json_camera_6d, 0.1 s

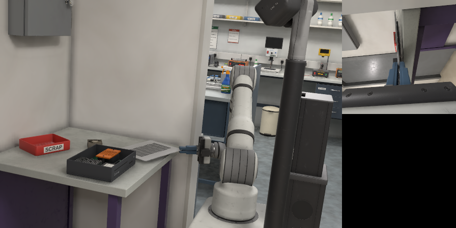R 48 154 1843, -99 -2 -10, -4 98 21, 4. Camera 544, 8 -97 -21
{"arm": {"position": [0.048, 0.154, 1.843], "rotation": [-0.094, -0.215, 0.972, -0.044, 0.976, 0.212], "gripper": 0.004}}

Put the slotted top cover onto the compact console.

{"arm": {"position": [0.049, 0.134, 1.839], "rotation": [-0.094, -0.218, 0.971, -0.063, 0.975, 0.212], "gripper": 0.000}}
